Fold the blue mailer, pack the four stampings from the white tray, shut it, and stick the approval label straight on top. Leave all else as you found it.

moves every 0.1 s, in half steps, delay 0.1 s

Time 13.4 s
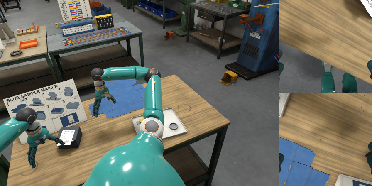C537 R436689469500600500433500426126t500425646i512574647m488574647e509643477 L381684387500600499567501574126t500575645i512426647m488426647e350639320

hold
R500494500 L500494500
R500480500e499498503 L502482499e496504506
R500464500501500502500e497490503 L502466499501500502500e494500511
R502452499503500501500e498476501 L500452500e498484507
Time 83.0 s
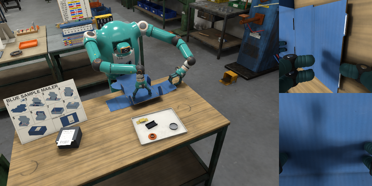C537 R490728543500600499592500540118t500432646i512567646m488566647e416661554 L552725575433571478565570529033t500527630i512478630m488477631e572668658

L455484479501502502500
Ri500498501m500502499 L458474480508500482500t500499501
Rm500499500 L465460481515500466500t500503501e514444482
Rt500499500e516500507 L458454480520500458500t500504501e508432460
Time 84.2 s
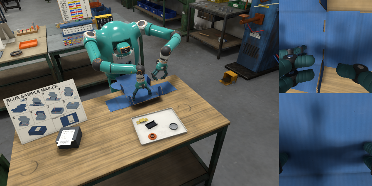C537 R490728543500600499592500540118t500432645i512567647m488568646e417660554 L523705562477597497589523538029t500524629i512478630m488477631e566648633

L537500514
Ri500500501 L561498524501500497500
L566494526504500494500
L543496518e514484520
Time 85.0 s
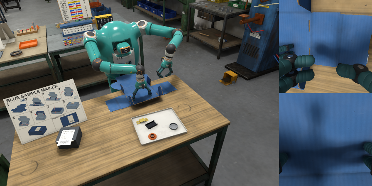C537 R490728543500600500592500540119t500432645i512566647m488568646e417661554 L534703567478598498590521539029t500524629i512478630m488477631e570646639

hold
L539534513502500495500
L575568529503500492500
Ri500501500 L584584534503498492500
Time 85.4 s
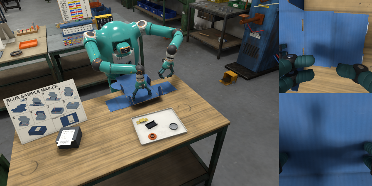C537 R490728543500600500592500540119t500432645i512567647m488568646e417661554 L540708569481598499590518539029t500524629i512478630m488477631e571646641

L573586530503500492500
L548584518
Ri500502500 L522578507
L506562500
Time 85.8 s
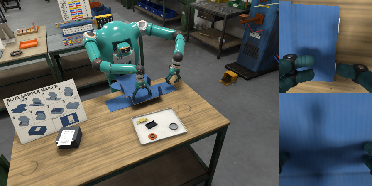C537 R490729543500600500592500540119t500431645i512567647m488568647e417661554 L553726575484599501591514539029t500524629i512478630m488477631e573653647

L501544497
L499524498
hold
Ri500502500
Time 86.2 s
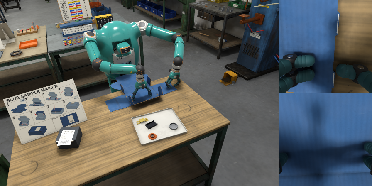C537 R490729543500600499592500540119t500431645i512567647m488568646e417661554 L553733575485599501591514539029t500523628i512478630m488477631e571658647

hold
Rt500499501 Lt500501502
L500510500
L500514500m500500499
Ri500503500
Lt500502503m500501500
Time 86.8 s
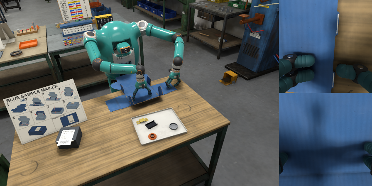C537 R490728543500600499592501540119t500431646i512567646m488568646e417661554 L553733575485599500591513539028t500523628i512478630m488477630e571658647

Rt500500499
hold
L497512499t500503504
L492506497e498496494
L487502494t500503505
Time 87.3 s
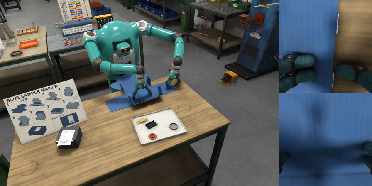C537 R490729543500600499592500540119t500431646i512567646m488568646e417661554 L553733575486599501591513540028t500523628i512478630m488478630e571658647

L484502491
L482504492500500504500
Ri500503501 L487500494493500520500
L490494497485500538500t500498501
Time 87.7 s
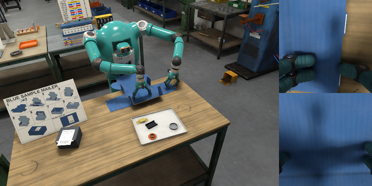C537 R490729543500600499592500540119t500431645i512567646m488568646e417661554 L550732574484599500591515540033t500528632i512478630m488478630e571657645

L493488498479500551500t500496499
Ri500503500 L493486498477502556500t500494498
L492492497485502538500t500491497
L490500495t500489496
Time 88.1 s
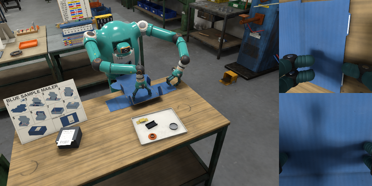C537 R490728543500600500592500540119t500431645i512567648m488568647e417661554 L551728574453587486580549535036t500531633i512478630m488478630e573661654

Ri500504499 L487504494498500507500t500489496
Rt500501500 Lt500488496
Ri500504499 Lt500488496
Ri500504499 L484498493495502510500t500488496
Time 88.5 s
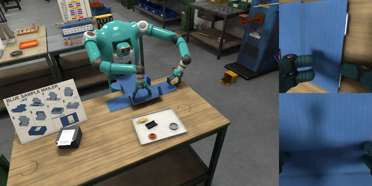C537 R490728543500600500592500540119t500431645i512567647m488568647e417661554 L551728574451586485579551535033t500528631i512478630m488478630e573662655

L484488493491502521500t500488496
L484480491488502526500t500487496
L479478489490502523500
L472480487494502517500t500491499
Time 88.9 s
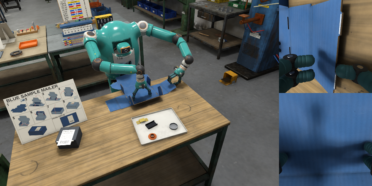C537 R490729543500600499592500540119t500431645i512567647m488568647e417661554 L551725574441579480572562532026t500520626i512478630m488478630e573664657

Ri500505499 L466482483498502511500t500496502
L461482481501502502500t500500505
L456478480503502492500t500505508e502480484
L451474478510502481500t500509510e502466471
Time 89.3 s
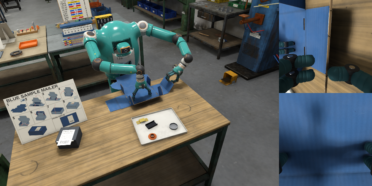C537 R490729543500600499592500540119t500432645i512567646m488568646e417661554 L545719572439576479570565531016t500511621i512478630m488478630e573663657

L443468475519502467500t500512510e496454450
L438462472522502457500t500514510e487448432
L438460472520500458500t500513508e477450423
Ri500504500 L442462473514500465500t500509504e471458425
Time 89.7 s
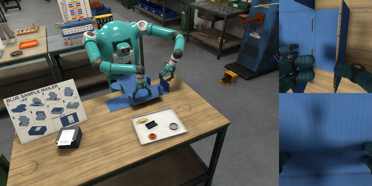C537 R490729543500600499592500540119t500432645i512568646m488568646e417661554 L534711567461591491584540537028t500523631i512478630m488478630e573654647

Rm500498501 L449470474512500474500t500502499e469470437
L455482479508500486500t500497496e472482451
L463488482
Rt500499501 L486496492501500502500
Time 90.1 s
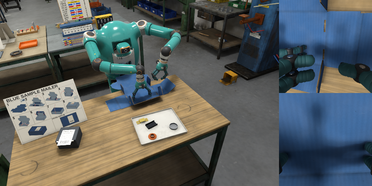C537 R490729543500600499592500540119t500432645i512568646m488568647e417661554 L523705562476597497589523539031t500526631i512478630m488478630e566647634

L522500507499500503500
L550500519500500500500
L566496526503500497500
Rt500500499m500498500 L556494523502500495500
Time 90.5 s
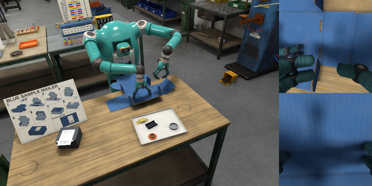C537 R490728543500600499592501540119t500431646i512567647m488568647e417660554 L529704565477597497589523539029t500524630i512478630m488478630e568646636

L530498510
hold
hold
L502502499
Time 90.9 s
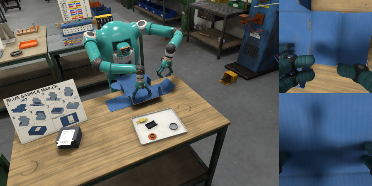C537 R490729543500600499592500540119t500431645i512568647m488567647e417661554 L534703567478598497589521539029t500524630i512478630m488478630e570645640

L520512507495500510500t500499499i500501500m500501500
L559536525487500533500t500496498i500503499m500503499
L585560538481500550500t500499499i500501500m500501500
L587572537478500554500t500496499i500504499m500504499
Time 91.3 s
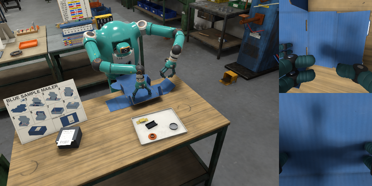C537 R490729543500600499592500540119t500432645i512568647m488567646e417660554 L542708571463593492585537538026t500522629i512479630m488479630e573648647

L558574523480500542500t500500501i500500501m500499501
L509570501489500521500e494546511
Ri500504499 L478560487496500506500e489530489
L473544485i500499500m500499500
